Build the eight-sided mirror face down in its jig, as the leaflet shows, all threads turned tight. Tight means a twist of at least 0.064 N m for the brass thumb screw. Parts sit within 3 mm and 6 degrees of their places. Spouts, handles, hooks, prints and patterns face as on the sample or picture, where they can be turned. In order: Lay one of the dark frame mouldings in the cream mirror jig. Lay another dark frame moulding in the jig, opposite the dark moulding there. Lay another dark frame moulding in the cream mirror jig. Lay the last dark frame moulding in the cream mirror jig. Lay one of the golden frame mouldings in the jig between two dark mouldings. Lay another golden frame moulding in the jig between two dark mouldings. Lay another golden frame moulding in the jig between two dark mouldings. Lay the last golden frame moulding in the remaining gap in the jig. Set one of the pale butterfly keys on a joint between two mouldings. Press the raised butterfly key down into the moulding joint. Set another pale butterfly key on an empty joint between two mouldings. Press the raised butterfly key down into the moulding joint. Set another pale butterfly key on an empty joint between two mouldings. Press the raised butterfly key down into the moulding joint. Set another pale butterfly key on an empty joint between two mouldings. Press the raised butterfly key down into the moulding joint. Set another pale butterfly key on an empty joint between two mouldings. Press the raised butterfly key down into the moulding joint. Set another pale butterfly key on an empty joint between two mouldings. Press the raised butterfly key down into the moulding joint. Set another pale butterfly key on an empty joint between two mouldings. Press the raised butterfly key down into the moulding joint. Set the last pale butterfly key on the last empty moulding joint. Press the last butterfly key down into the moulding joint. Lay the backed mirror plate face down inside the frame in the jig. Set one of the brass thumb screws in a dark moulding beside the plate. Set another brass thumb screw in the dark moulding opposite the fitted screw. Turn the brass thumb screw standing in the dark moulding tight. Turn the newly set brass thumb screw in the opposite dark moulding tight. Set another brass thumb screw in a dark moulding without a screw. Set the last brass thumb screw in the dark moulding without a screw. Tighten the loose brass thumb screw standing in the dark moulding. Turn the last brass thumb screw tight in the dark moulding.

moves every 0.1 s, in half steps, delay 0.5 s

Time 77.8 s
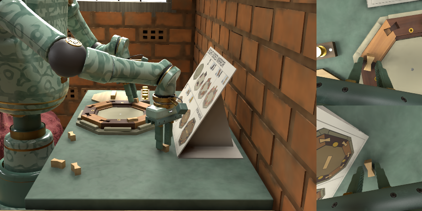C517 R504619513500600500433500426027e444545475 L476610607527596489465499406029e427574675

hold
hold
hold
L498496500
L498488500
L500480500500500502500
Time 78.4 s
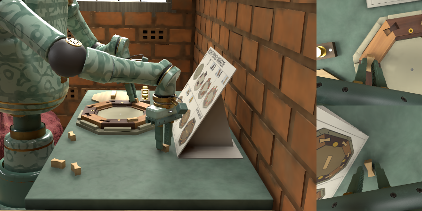C517 R504619513500600500433500426027e444545475 L476610607527596489464499407013e427574675

L502482500502500510500
L502488500506500517500
L500492500508500523500
L500492498508500525500
L502490500510500524500
L502492500510500522500
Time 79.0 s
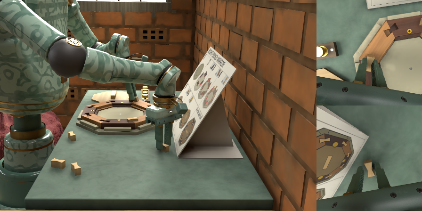C517 R504619513500600500433500426027e444545475 L476607607526596489465499407013e429573675

hold
L498498500501500506500
hold
hold
hold
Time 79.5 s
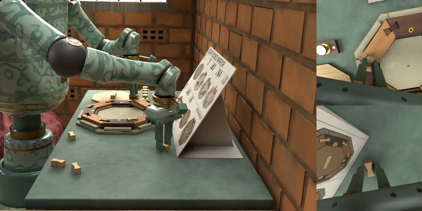C517 R504619513500600500433500426027e444545475 L477605607506600497464499407013e441568670

L498504500
L498508500
L498512500
L500512500
L500512500e488512493
L500510500
